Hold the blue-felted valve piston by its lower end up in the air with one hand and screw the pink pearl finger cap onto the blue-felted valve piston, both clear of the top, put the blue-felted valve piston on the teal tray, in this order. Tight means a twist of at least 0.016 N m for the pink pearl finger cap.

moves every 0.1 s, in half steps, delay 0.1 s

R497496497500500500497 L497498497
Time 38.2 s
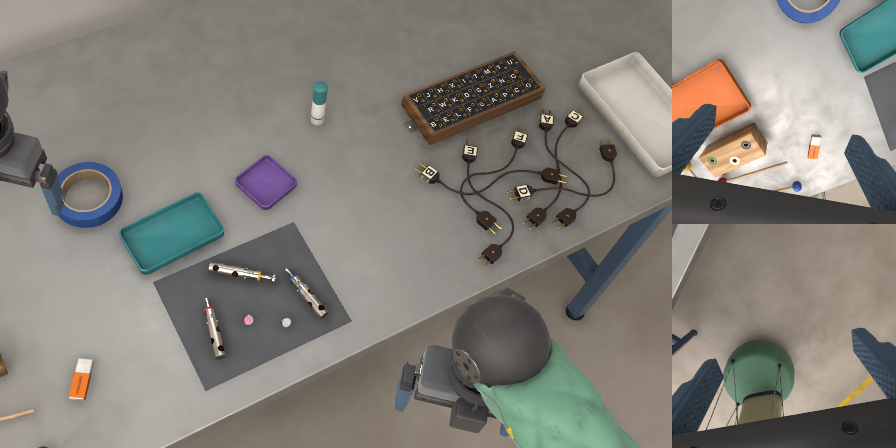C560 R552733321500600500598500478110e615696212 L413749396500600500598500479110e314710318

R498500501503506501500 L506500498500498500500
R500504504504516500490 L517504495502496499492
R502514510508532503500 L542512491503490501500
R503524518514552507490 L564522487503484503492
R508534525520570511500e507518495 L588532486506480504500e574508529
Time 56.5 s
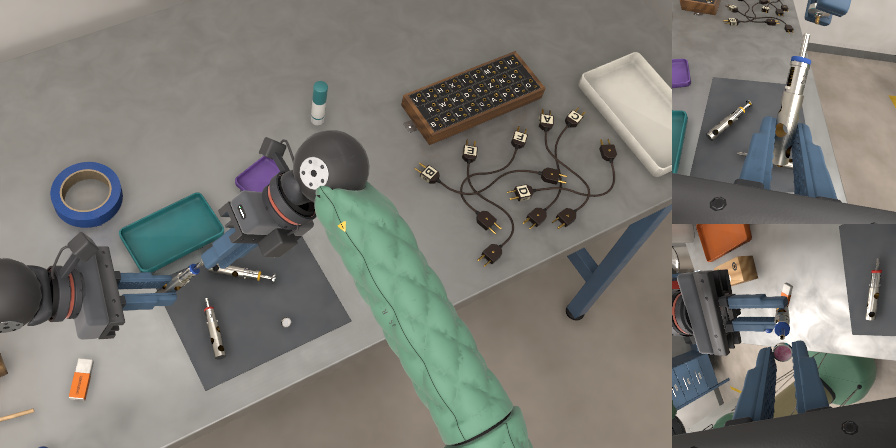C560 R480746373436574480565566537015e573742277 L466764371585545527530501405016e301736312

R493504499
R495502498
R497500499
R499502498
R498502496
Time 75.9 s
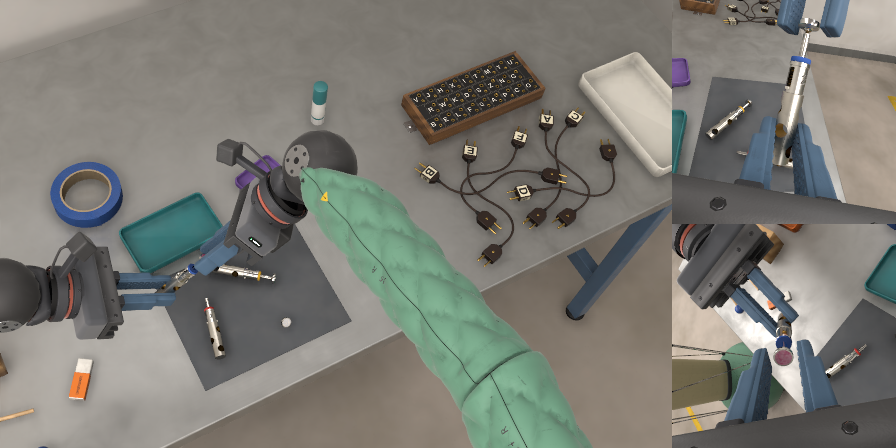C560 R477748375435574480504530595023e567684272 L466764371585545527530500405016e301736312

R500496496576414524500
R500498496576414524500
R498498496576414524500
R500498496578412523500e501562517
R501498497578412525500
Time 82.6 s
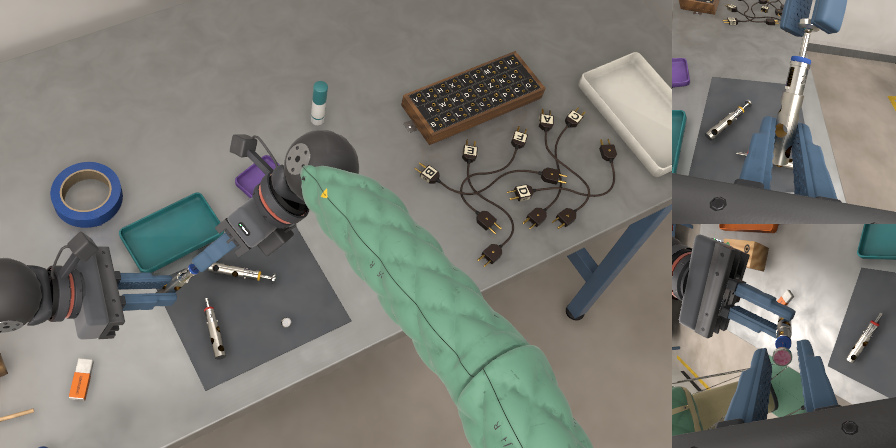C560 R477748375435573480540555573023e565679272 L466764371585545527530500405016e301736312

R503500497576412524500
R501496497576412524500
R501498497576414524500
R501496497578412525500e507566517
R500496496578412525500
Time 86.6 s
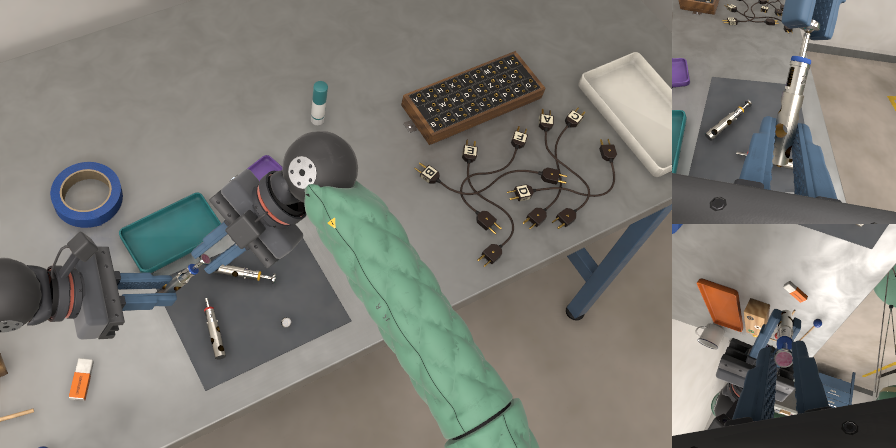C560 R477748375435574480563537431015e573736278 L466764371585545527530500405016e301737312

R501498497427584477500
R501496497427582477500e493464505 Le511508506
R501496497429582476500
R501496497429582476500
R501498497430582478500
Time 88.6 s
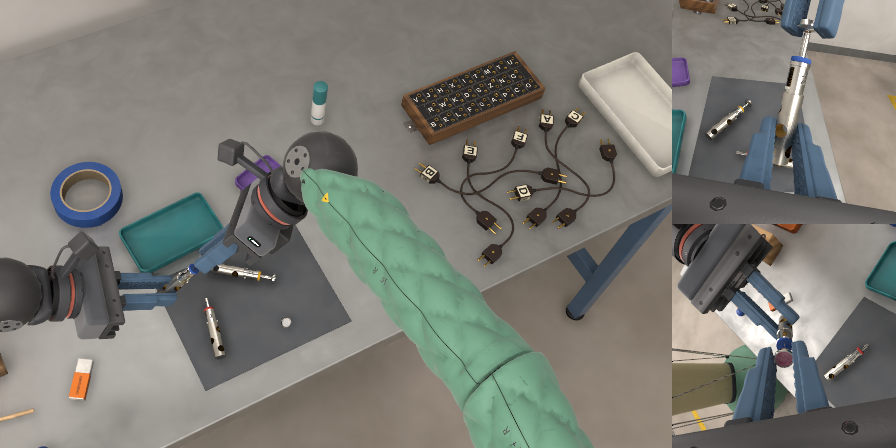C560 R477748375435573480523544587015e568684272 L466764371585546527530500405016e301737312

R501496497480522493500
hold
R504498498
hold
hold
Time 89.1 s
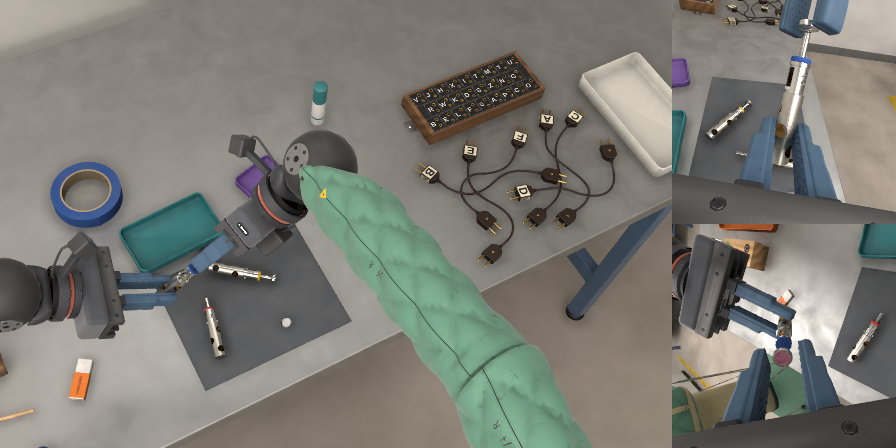C560 R477748375435574480540555573025e565679272 L466764371585545527530500405016e301737312

hold
R500496496
hold
hold
R501498497533464510500
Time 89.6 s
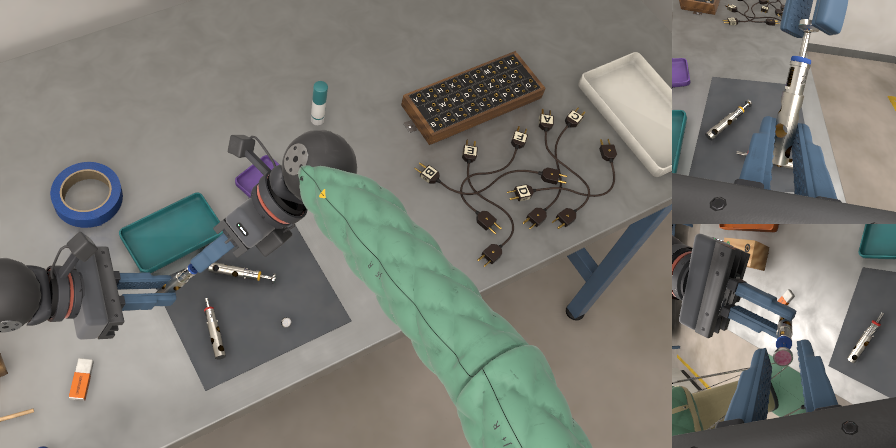C560 R477748375435574479540555573023e565679272 L466764371585545527530500405016e301737312

R501498497565428520500
R503498497576414524500e514568518
R503496497578412525500
R501496497576414524500
R501496497576414524500
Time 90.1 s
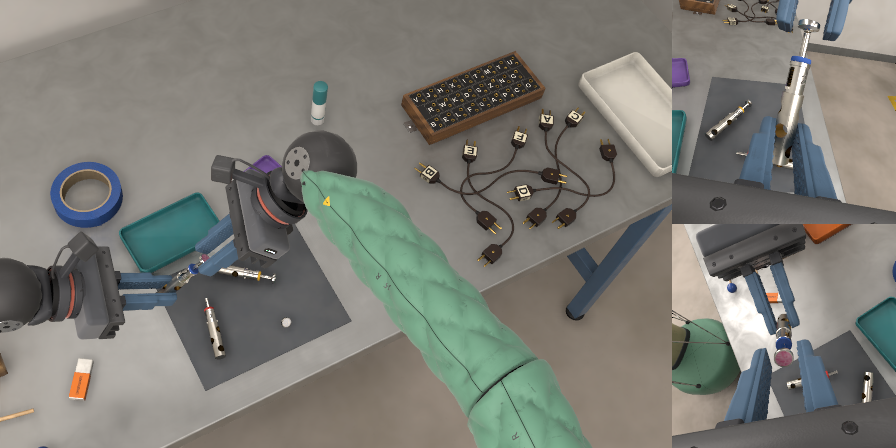C560 R477748375435574480472501596023e570690273 L466764371585545527530500405016e301737312

R498498496576412524500
R500498496576414524500e499562518
R501496497577414526500 Le511502506
R501496497578412525500
R500498496578414523500
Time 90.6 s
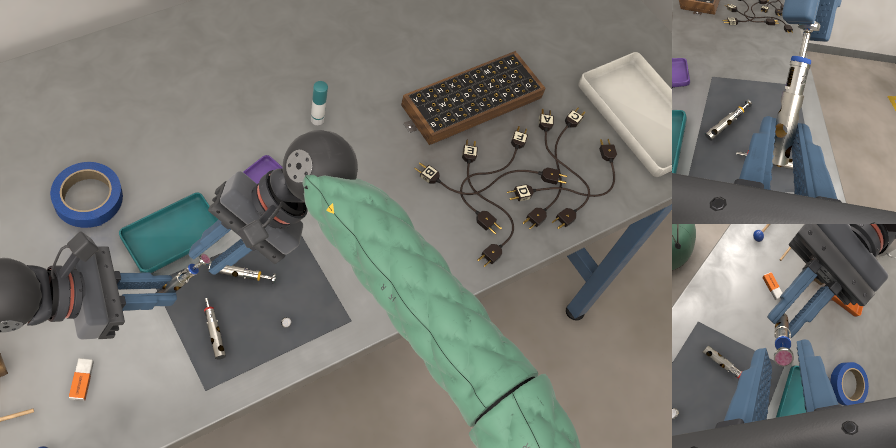C560 R477748375435573480424440524023e575705274 L466764371585545527530500405016e301737312

R500500496578412523500
R501496497576412524500
R501498497574414525500
R501498497576414524500
R501496497573416523500e484546513
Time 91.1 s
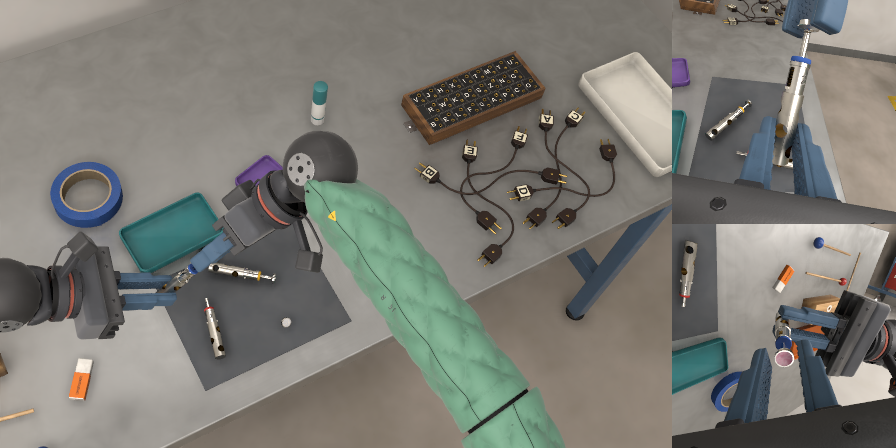C560 R477748375435574480461446426023e576720276 L466764371585545527530500405016e301737312

R498496496575414522500
R498496496573416523500
R499496498571418524500
R503500497571418524500e480544515
R503498497573418523500
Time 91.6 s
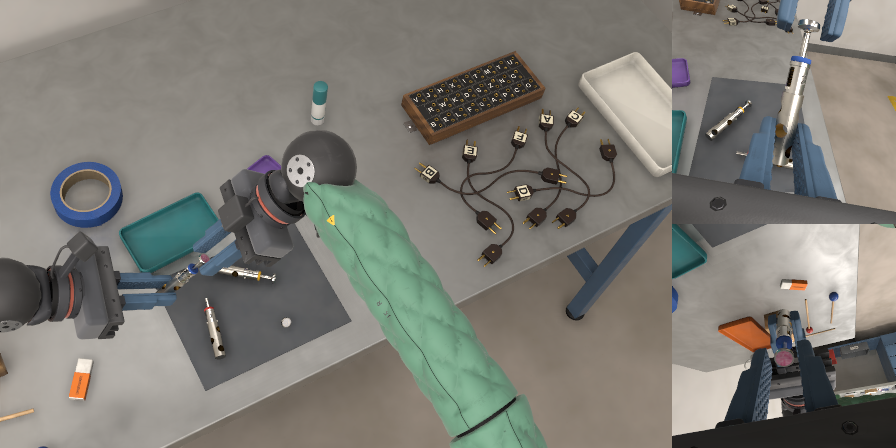C560 R477748375435574480540510409023e574731277 L466764371585545527530500405016e301737312

R501496497573418523500
R501498497570418522500
R501496497572416521500e476534515
R499496498573416523500
R500496496573416523500
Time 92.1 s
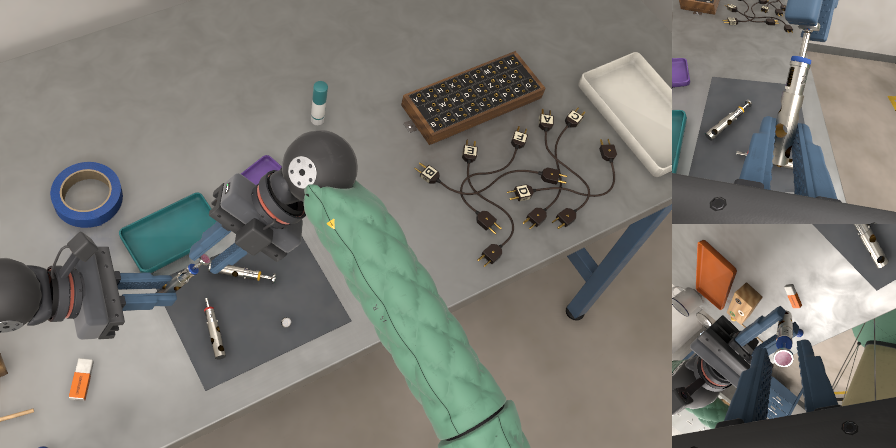C560 R477748375436574480576563488023e572740278 L466764371585545527530500405016e301737312

R500498496558434518497
R501498497530466509500
R501498497
R501496497500500500497
R501496497500500500497
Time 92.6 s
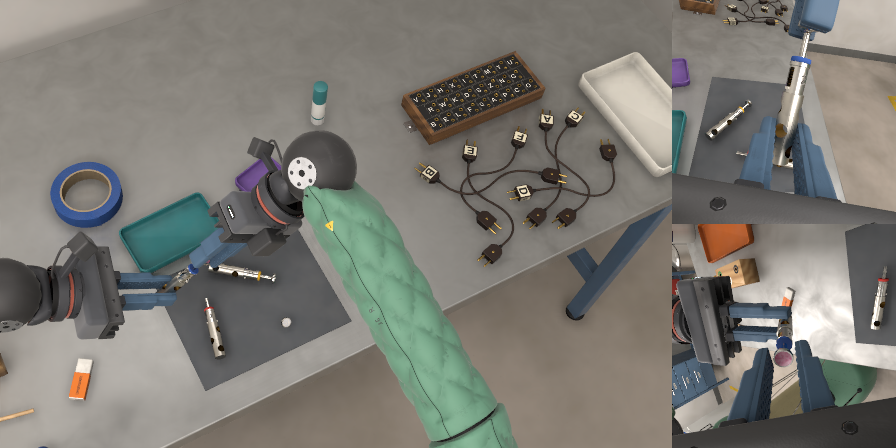C560 R477748375436574480564567538019e570746279 L466764371585545527530500405016e301737312

R501496497500500500497
R501496497500502500497
R501496497500502500497
R501496497500500500497
R501496497501500502497
R501498497488516497497
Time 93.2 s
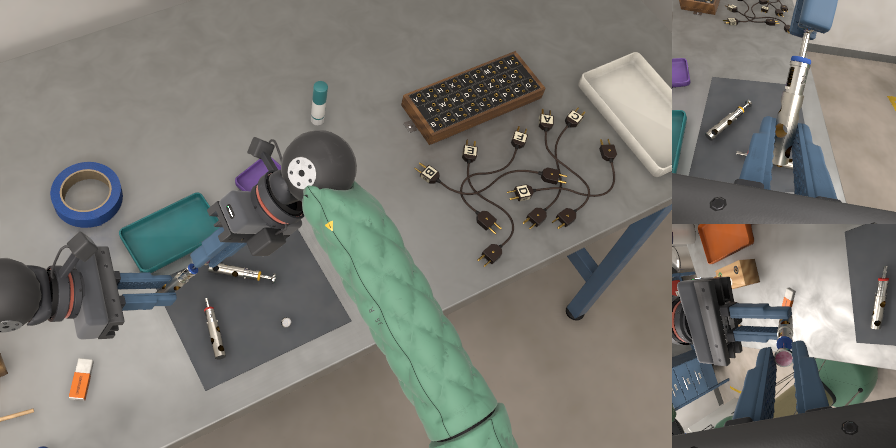C560 R477748375436574480565567538015e569746279 L466764371585545527530500405016e300737312

R503498497458548488500e496482506
R503496497435574480497
R503496497430582478500
R501496497430582478500
R501498497425584478500e496468506
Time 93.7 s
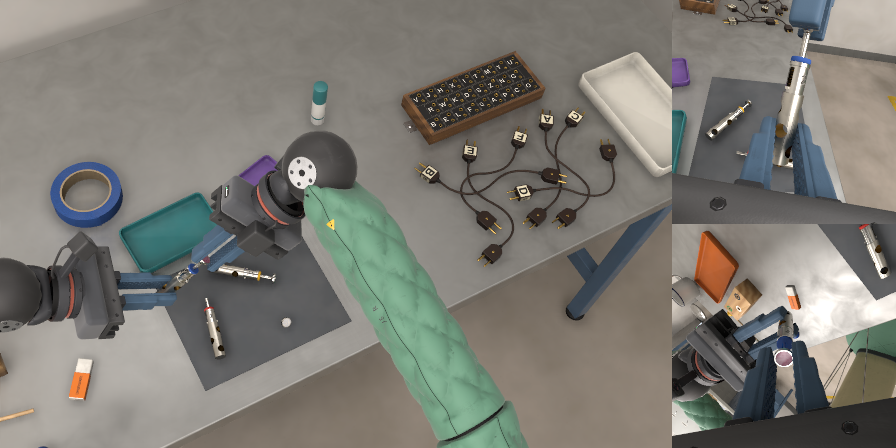C560 R477748375435574480576560476015e572740278 L466764371585545527530500405016e301737312

R501496497427582477500
R501496497427582477500
R501496497427584477500
R503498497429584476500
R503496497429584476500e493464505
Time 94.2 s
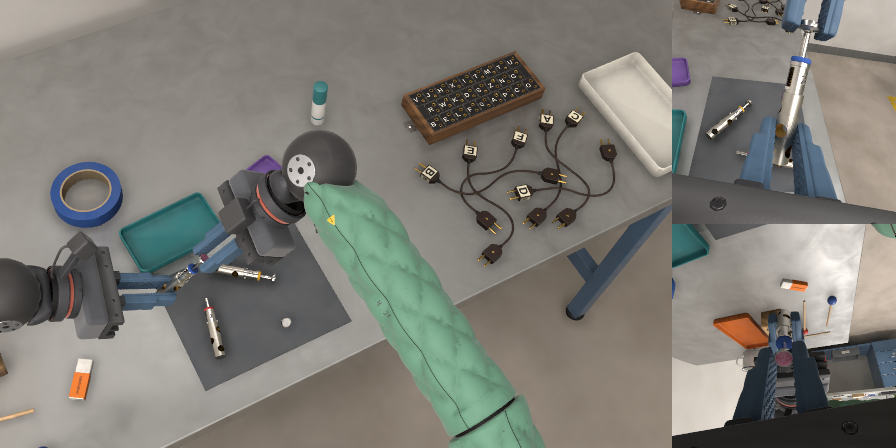C560 R477748375435573479532502405015e574731277 L466764371585545527531500405016e301737312

R503496497430582478500 Le511500506
R501496497427582477500
R501496497427582477500
R501498497426586475500
R501496497424586476500
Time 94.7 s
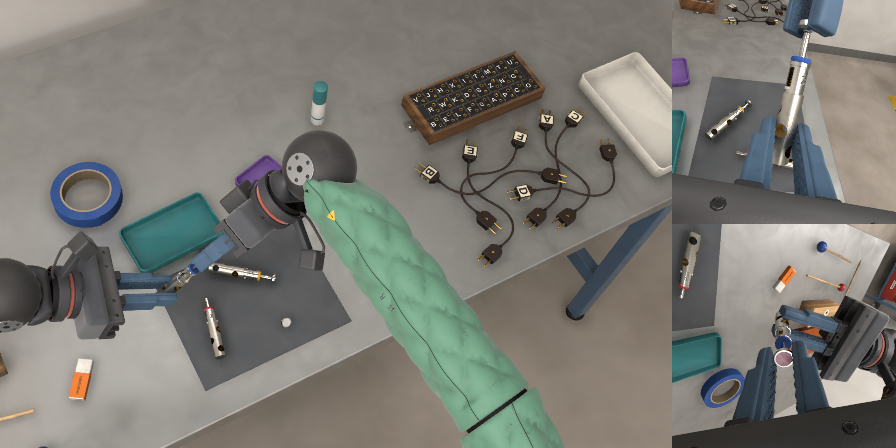C560 R477748375435573480454441434015e575719276 L466764371585545527531500405016e301736312

R501496497424586476500e483456505
R501496497424588476500
R501494497423588474500
R503494497422588475500
R503498497423588474500
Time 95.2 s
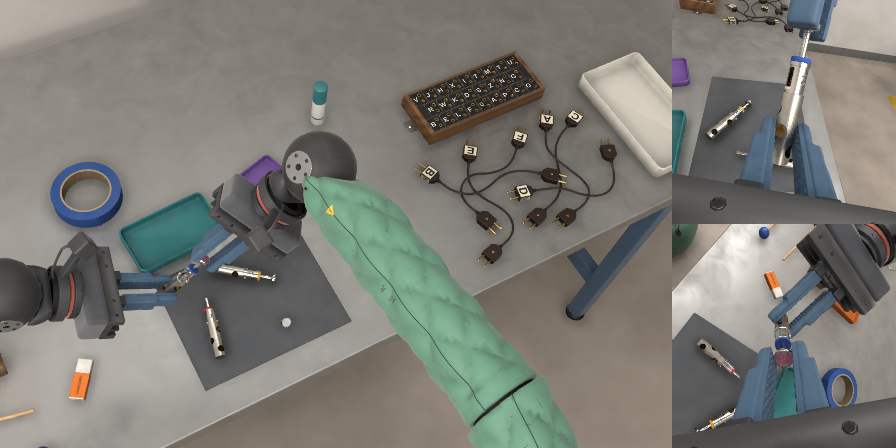C560 R477748375435573480425444535015e574706274 L466764371585545527530500405016e301737312

R503498497426586475500e474456509
R501496497424588476500
R501496497424586476500
R503496497422588475500
R503496497423588474500e459450511
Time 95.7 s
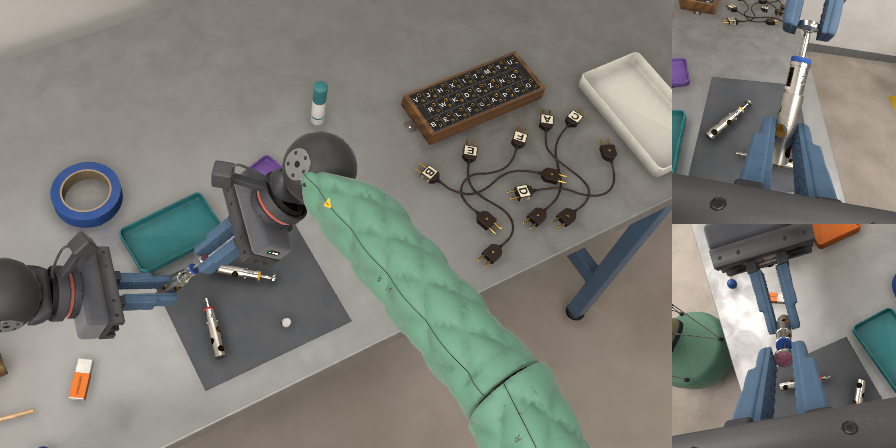C560 R477748375435573480481510598015e571691273 L466764371585545527530500405016e301737312

R503496497427584477510
R501496497450556485508
R503498497479524492500
R504498498
hold
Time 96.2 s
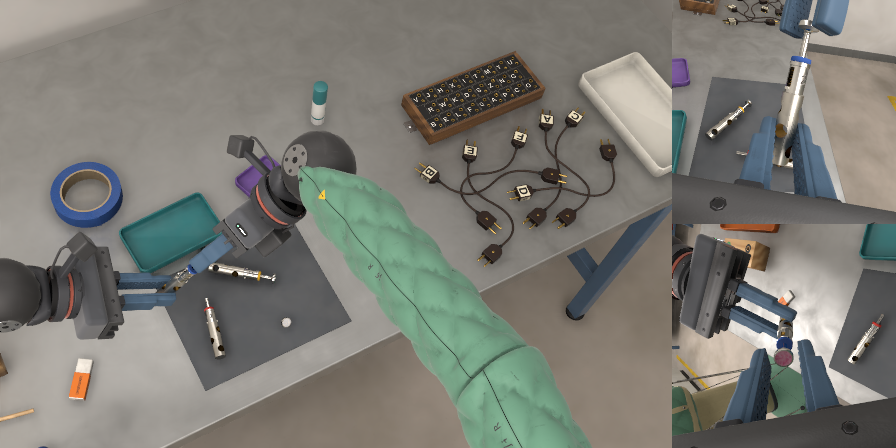C560 R477748375435574480540555573023e565679272 L466764371585545527530500405016e301737312

hold
hold
R500498496533462510500
R500498496563426521500
R503500497574414525500
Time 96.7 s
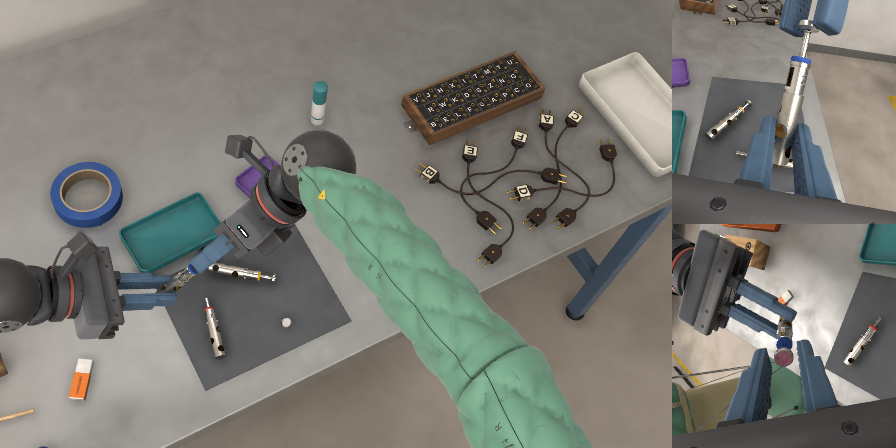C560 R477748375436574480530548583023e566681272 L466764371585545527530500405016e301737312

R502498499578412525500e512572519
R501496497576414524500
R500494496578412525500
R500496496578412525500
R500498496576414524500e499562518
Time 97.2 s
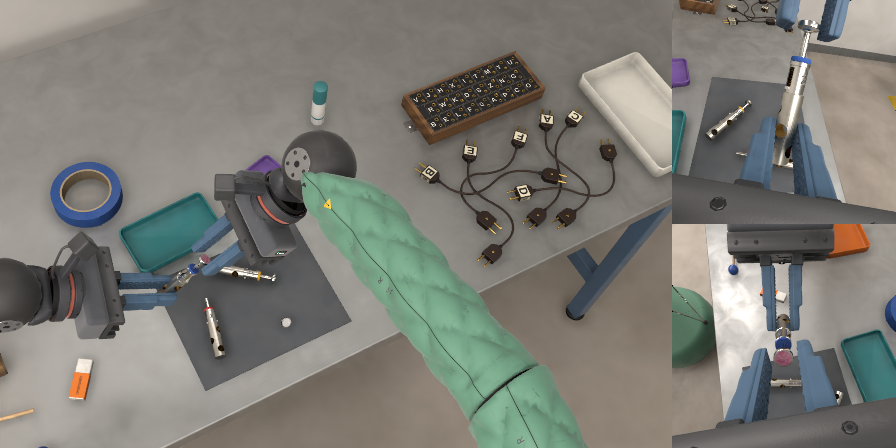C560 R477748375435574480450478584023e573698273 L466764371585545527530500405016e301737312

R501498497576414524500
R501498497576412524500
R501498497575414522500
R499496498576414524500e488554518
R498496496576414524500
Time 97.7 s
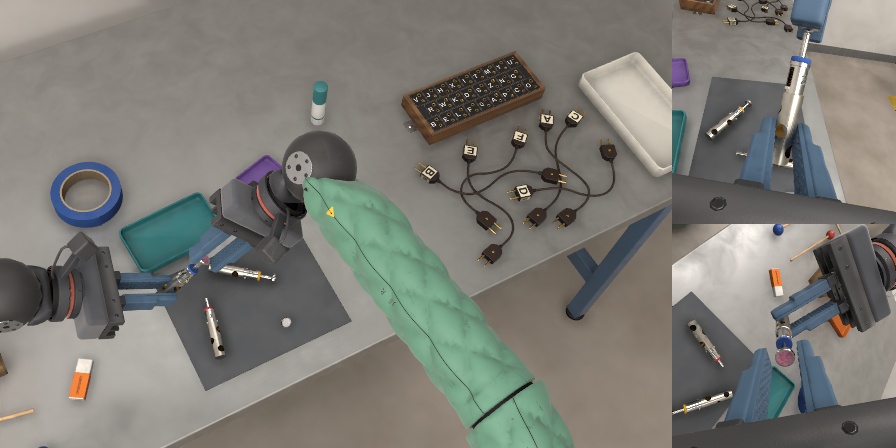C560 R477748375436574480426433490023e575712275 L466764371585545527530500405016e301737312

R500498496576414524500
R501498497574414525500
R501498497573416523500e483546516
R501498497573416523500 Le511504506
R501496497571418524500
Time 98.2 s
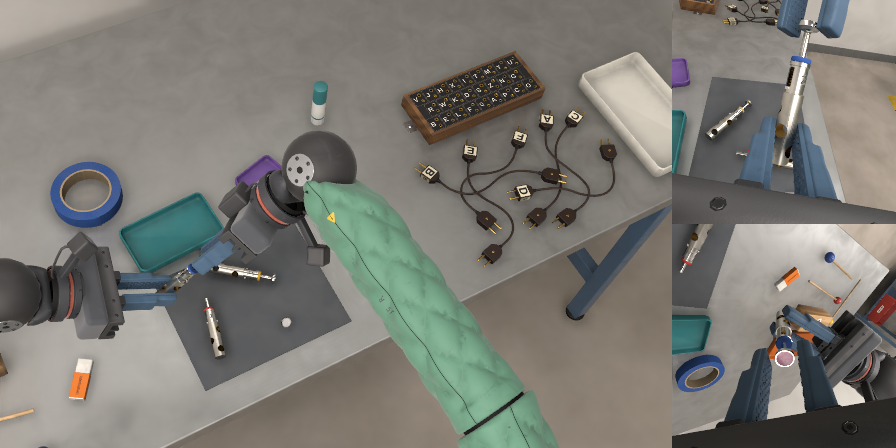C560 R477748375436574480485462409023e575724276 L466764371585545527530500405016e301737312

R501496497573416523500
R500502496572418521500
R499496498573416523500
R501496497571418524500
R501496497571418524500
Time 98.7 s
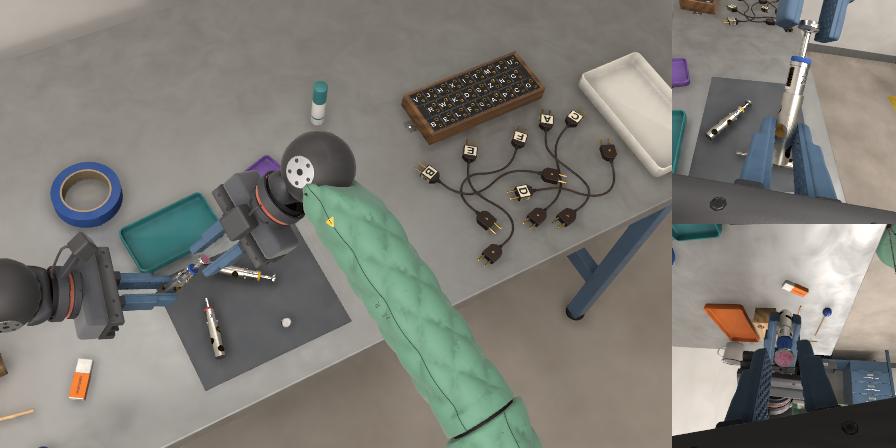C560 R477748375436574480559531425023e573734278 L466764371585545527530500405016e301737312

R500496496573418523500
R500496496573418523500
R501498497573416523500
R501498497557434517497e478524514
R501498497530466509500
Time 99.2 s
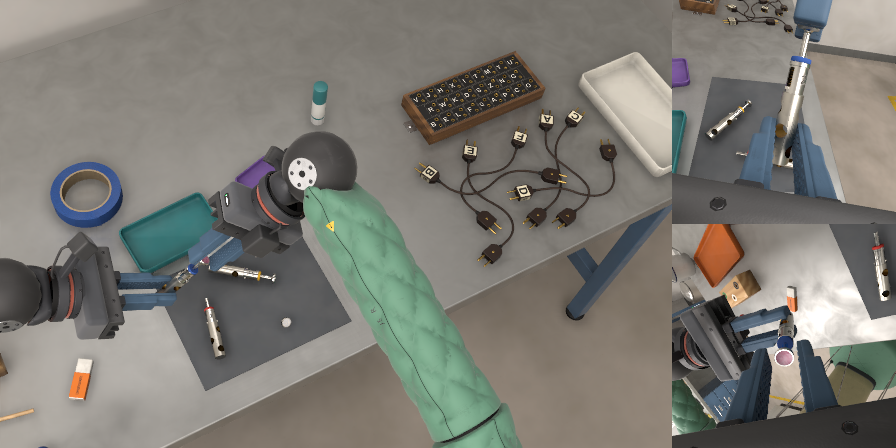C560 R477748375435573480571568518023e570745279 L466764371585545527530500405016e301737312

R501496497510490502500
R501494497502498499497
R500496496500500500497
R501496497500502500497
R501498497500502500497
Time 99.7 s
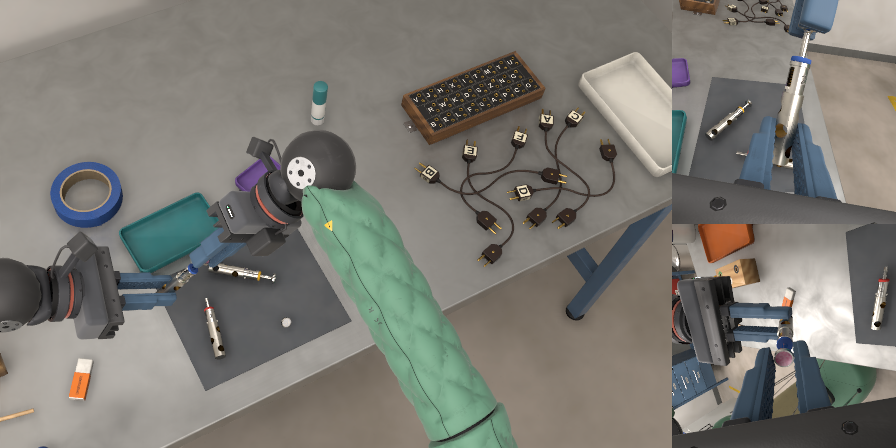C560 R477748375436574480564567538017e570746279 L466764371585545527530500405016e300737312

R503496497500500500497
hold
R501496497500500500497
R501496497486516497500
R501498497458548488497
R503498497437572479500
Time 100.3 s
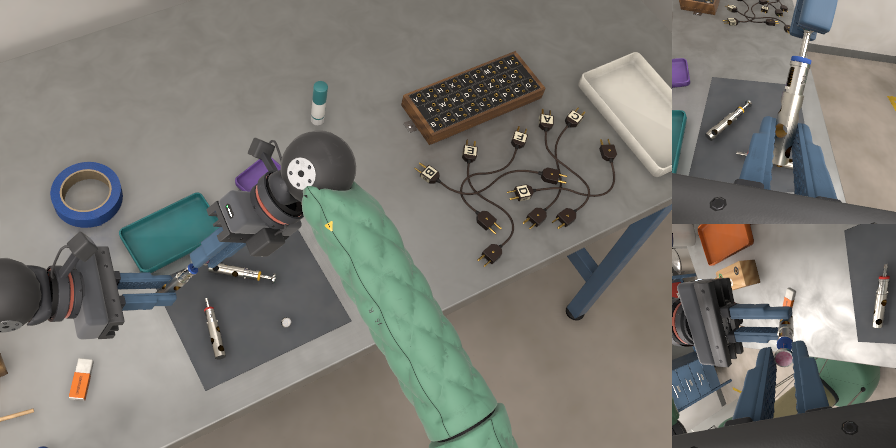C560 R477748375435574480567567532015e570746279 L466764371585545527530500405016e301737312

R503496497427582477500e498470505
R501496497427586477500
R501496497427584477500
R501498497427584477500e496466506
R501496497428582479500 Le511502506
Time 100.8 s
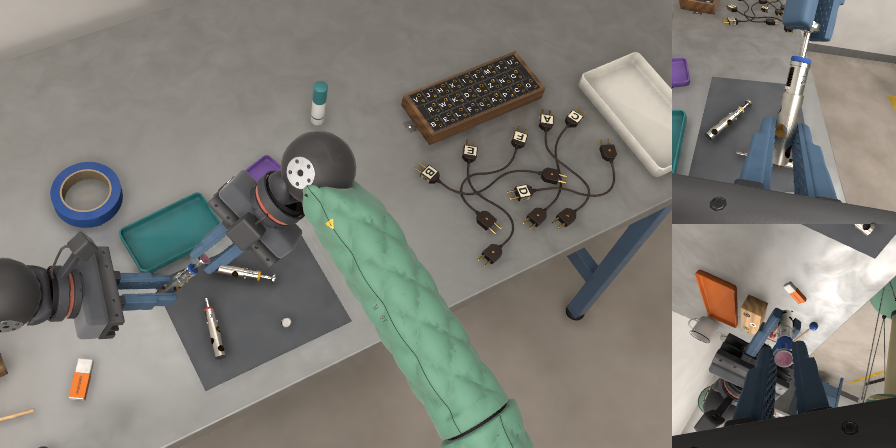C560 R477748375435574480567541438015e572737278 L466764371585545527530500405016e301737312

R503496497427584477500
R503496497427584477500
R503498497429584476500
R501496497427584477500
R501496497427582477500
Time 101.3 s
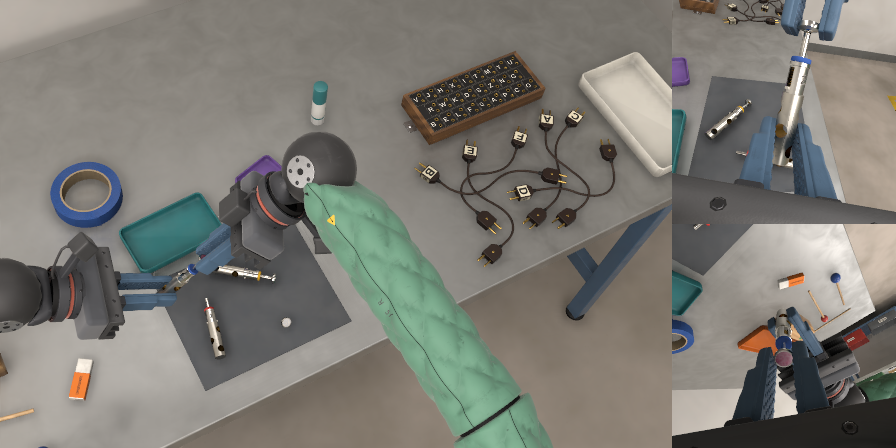C560 R477748375435574480499473404015e575726276 L466764371585545527530500405016e301737312

R501496497427582477500
R501496497426586475500e487456506
R503496497424586476500
R503496497424586476500
R501496497424586476500
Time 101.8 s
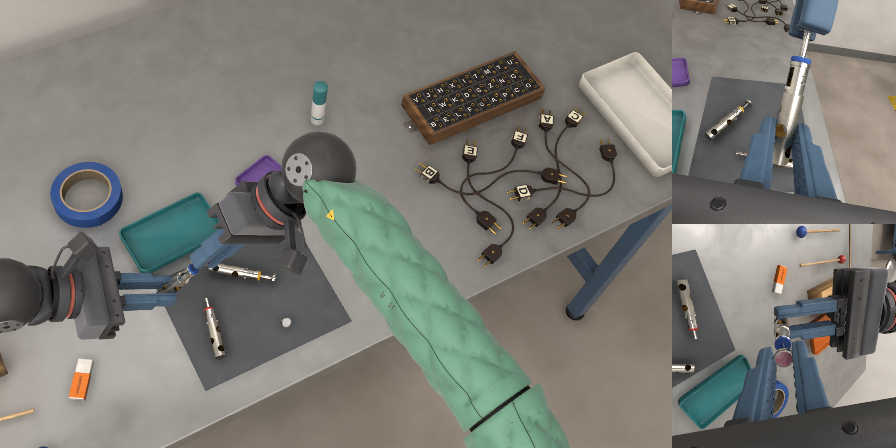C560 R477748375435573480432432471015e575715275 L466764371585546527530500405016e301737312

R501498497424586476500e481456506
R501496497424588476500
R501496497423588474500
R503498497424584476500
R504496498424586476500
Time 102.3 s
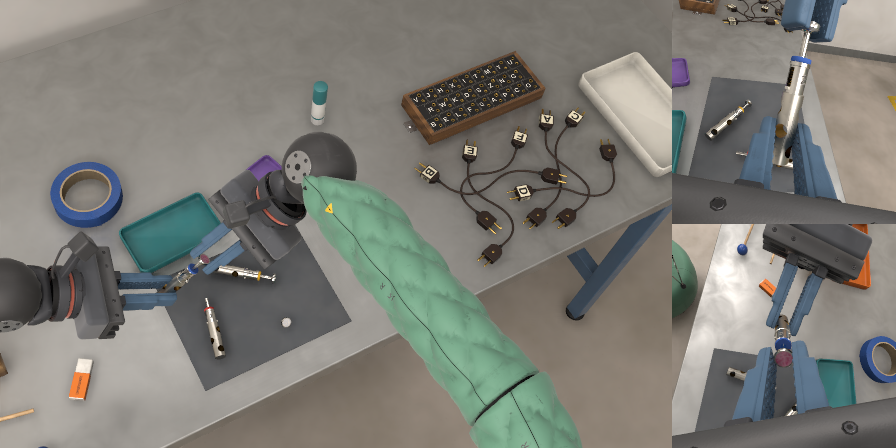C560 R476748375435573480440466572015e573700274 L466764371585545527530500405016e301737312

R504496498424586476500
R503496497423588474500e464450511
R501496497424586476500
R501496497426584475510
R503498497452556484507
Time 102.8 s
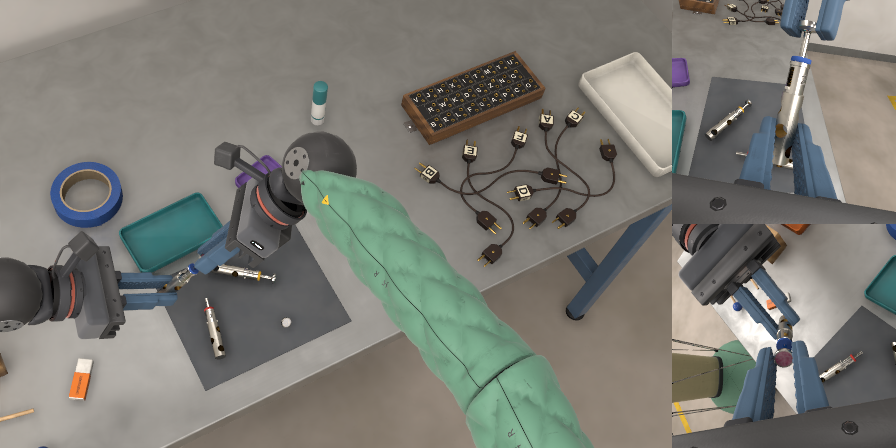C560 R477748375435573480516538591015e568685272 L466764371585545527530500405016e301737312

R503496497480522493500
hold
R503498497500500500500
R501498497
hold
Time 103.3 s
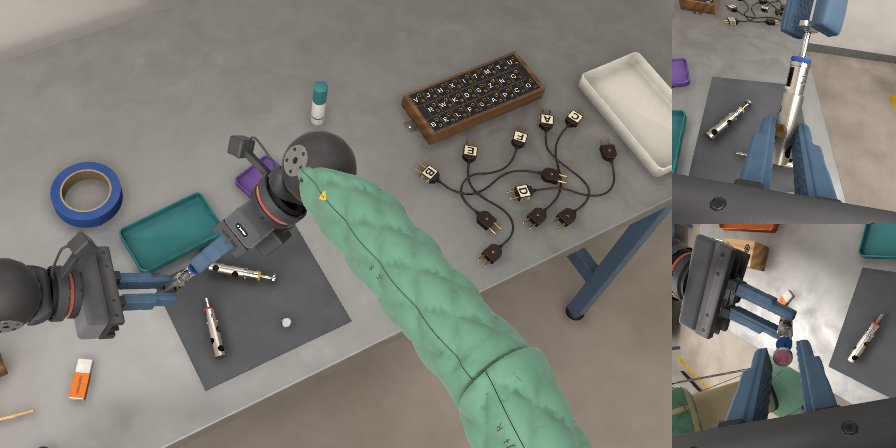C560 R477748375435574480540555573022e566681272 L466764371585545527530500405016e301737312

hold
hold
hold
hold
R503496497530466509500
R503496497560432518500
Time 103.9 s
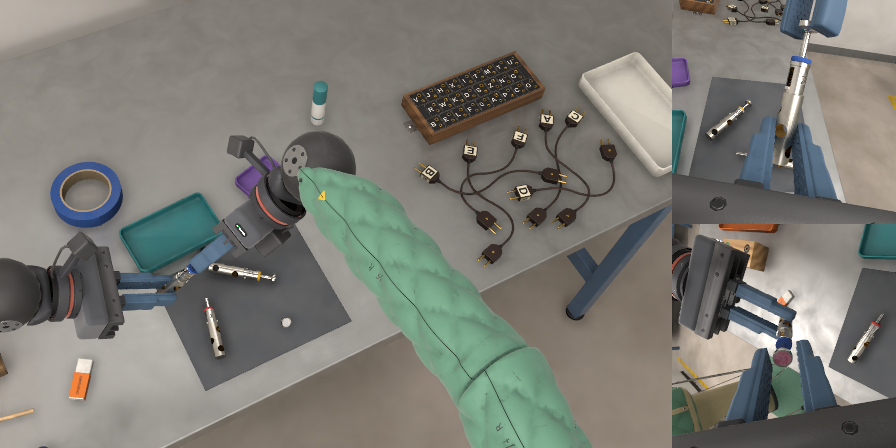C560 R477748375436574480537553576022e566681272 L466764371585545527530500405016e301737312

R503498497570420522500e511566519
R501498497571418524500
R501498497571418524500
R500496496570420522500
R500496496570420522500e501558517
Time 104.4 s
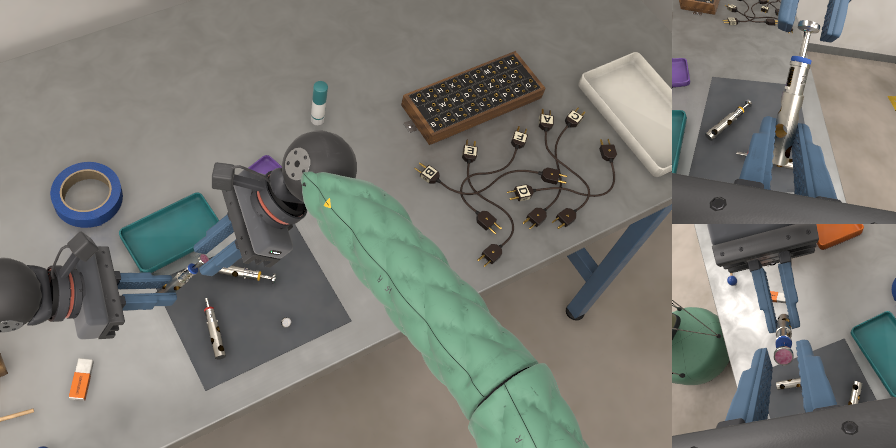C560 R477748375435574480462492592022e572694273 L466764371585545527530500405016e301737312

R501496497570420522500
R501498497573418523500
R501498497569420523500
R501498497570418522500
R498498496570420522500e490552517
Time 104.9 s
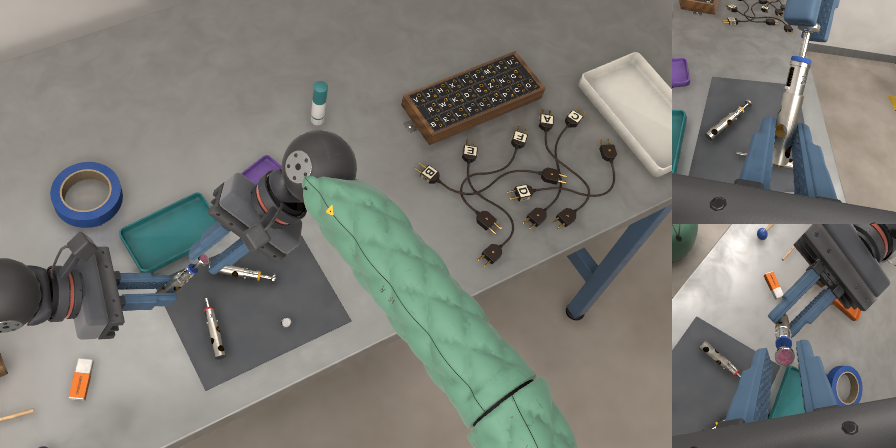C560 R477748375436574480424438518022e575708274 L466764371585545527530500405016e301737312

R498496496570420522500
R500496496569420523500
R501498497569420523500
R501498497571420524500e487546514
R501496497569422523500 Le511502506
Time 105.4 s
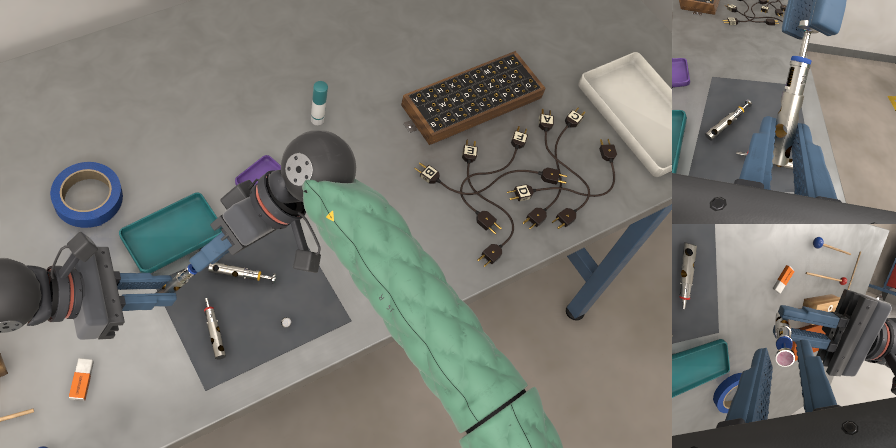C560 R477748375436574480460445427022e575720276 L466764371585545527530500405016e301737312

R501496497570420522500
R500496496572418521500
R500502496570420522500
R501496497569420523500
R502498499570418522500
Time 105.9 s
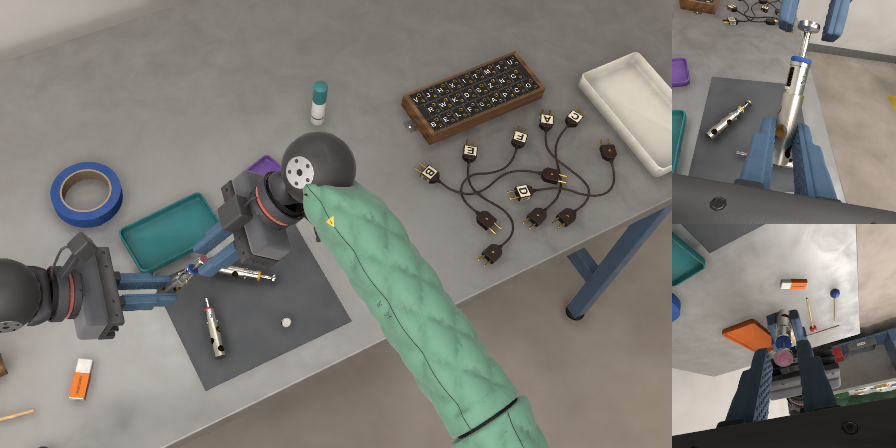C560 R477748374435574480535506407022e574730277 L466764371585545527530500405016e301737312

R501496497570418522500
R500496496563426521497
R500496496540454513500
hold
R501498497503498501497
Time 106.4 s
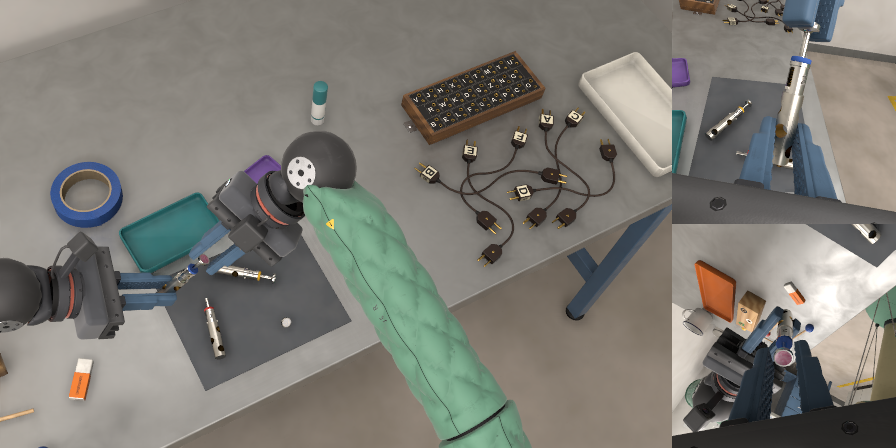C560 R477748375435574480573552456019e572739278 L466764371585545527530500405016e301737312

hold
R501498497500500500497
hold
R501496497500500500497
R501496497500502500497
R501496497500502500497
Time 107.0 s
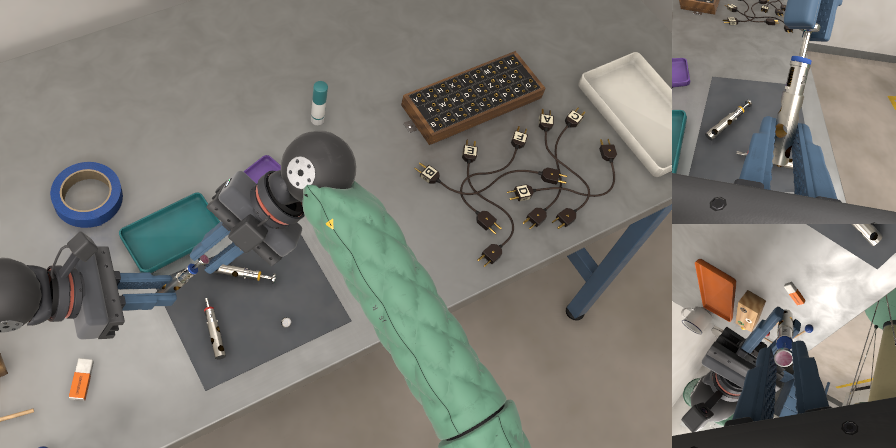C560 R477748375435574480573552456015e572739278 L466764371585545527530500405016e301736312

R503496497495506498500
R501498497470532491497
R501498497445564483500
R501496497432578479500e496470506
R500496496432580479500
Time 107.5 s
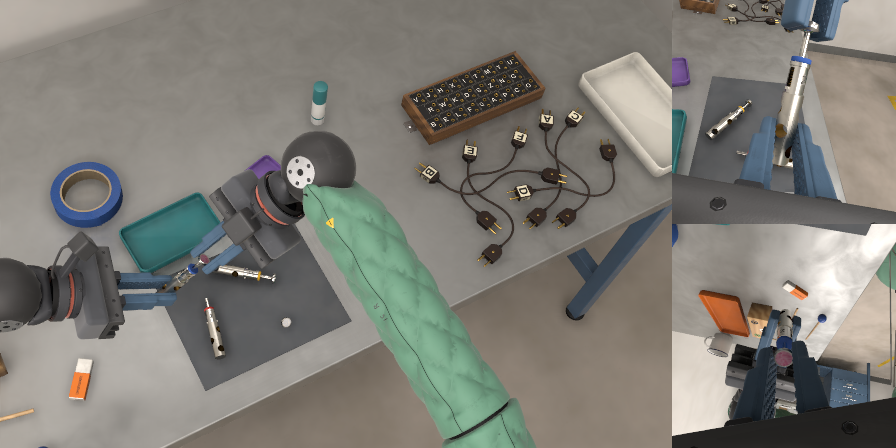C560 R477748375435574480557529423015e573737278 L466764371585545527530500405016e301737312

R501496497430582478500
R503496497430578478500e492464506 Le511508506
R503498497430580478500
R503498497431580477500
R501498497431580477500
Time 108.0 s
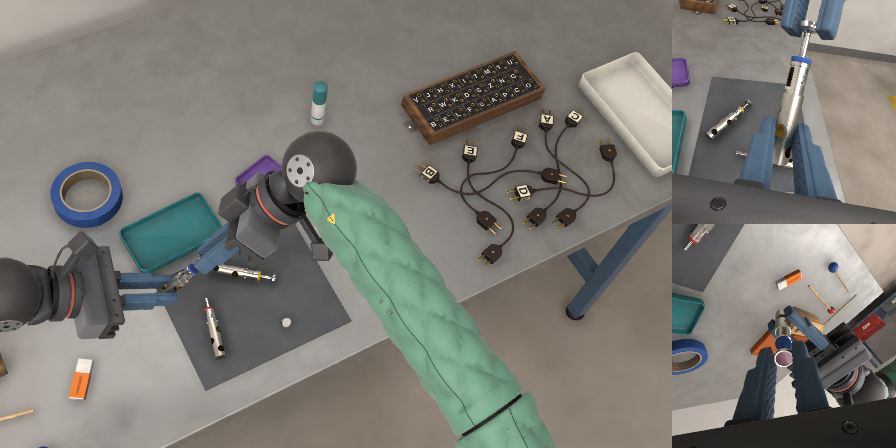C560 R477748375435573480485462409015e575726276 L466764371585546527530500405016e301737312

R501496497429582476500
R501496497430582478500e485462511
R501496497430580478500
R501496497428582479500
R501496497431578477500
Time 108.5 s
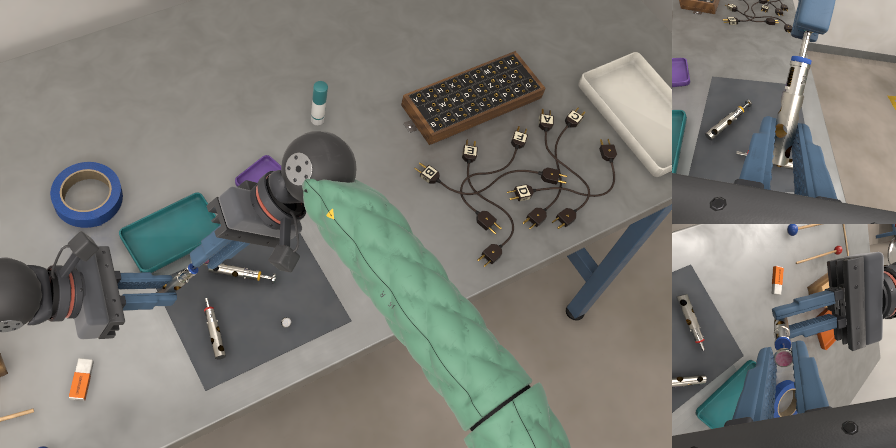C560 R477748375435573480428432484015e575715275 L466764371585546527530500405016e301737312

R503496497431580477500e482460508
R501496497430582478500 Le511502506
R503496497430580478500
R503496497430578478500
R503498497430580478500
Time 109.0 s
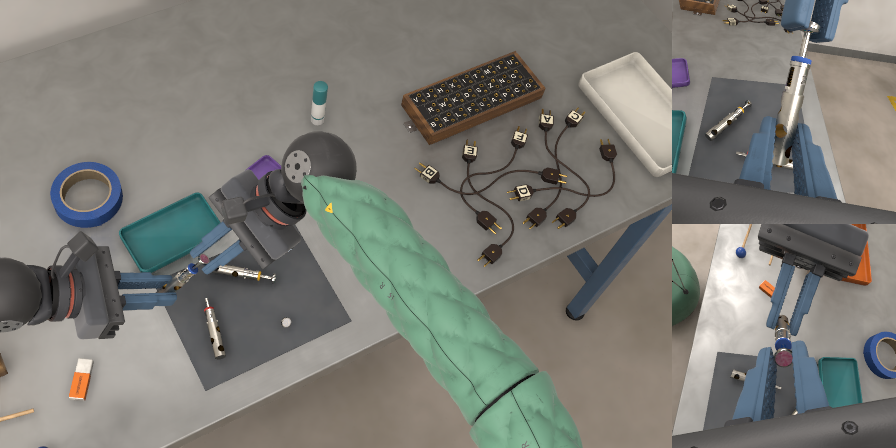C560 R476748374435573480442469575015e574702274 L466764371585545527530500405016e301737312

R502496499429580476500e469460509
R501496497431578477500
R501496497430580478500
R503496497429582476500e462456512
R503496497434576478510
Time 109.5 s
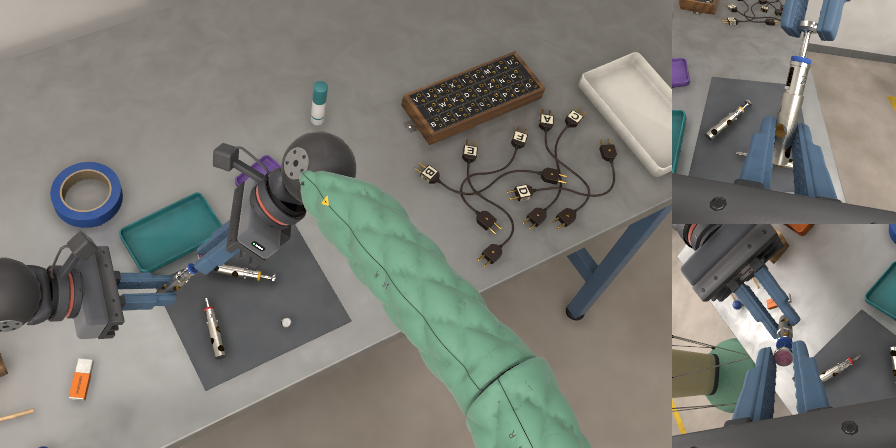C560 R477748375435573480511536593016e570689273 L466764371585545527530500405016e301737312

R501496497460548487507
R501498497485518496500
R504498498
hold
hold
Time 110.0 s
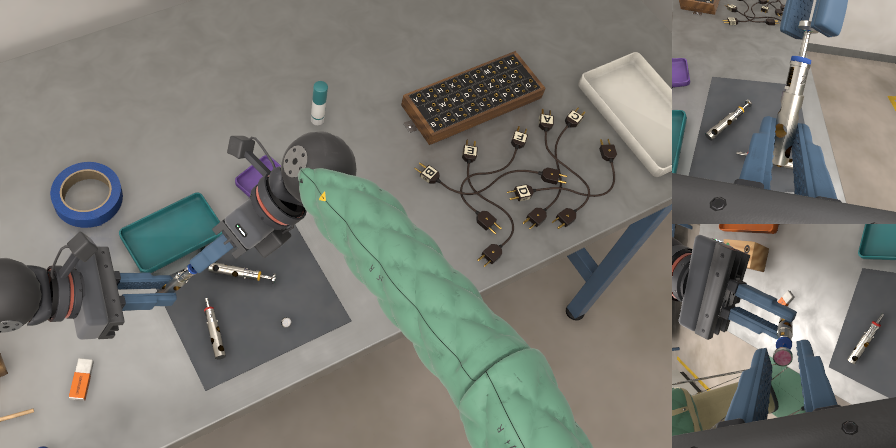C560 R477748375435574480540555573023e566681272 L466764371585545527530500405016e301737312

hold
R507488497
R518480501
R534466503
R550458500 L502498499
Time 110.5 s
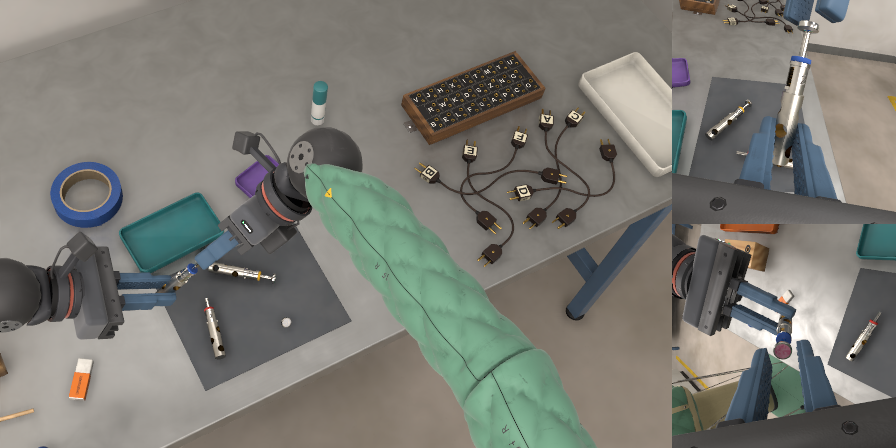C560 R479746375435574480540555574023e566680271 L466764371585545527530500405016e301737312

R571454489 L500504509497498508500
R589460475 L494512522494496516500
R597472462e537502469 L487526545486494528500e539476525
R592482456 L479540568480490539500e558464534
R568488466 L472550586476486550500
